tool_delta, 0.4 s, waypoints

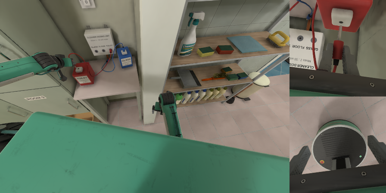R 123 696 282, 0 100 0, 98 0 -18, 110. L -494 473 554, -6 66 75, -100 0 -8, 18. Base. Camera 1576, 0 85 52, 100 0 0

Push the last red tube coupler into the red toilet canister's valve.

R500500500500500500500 L497501514499499501482 B500500500
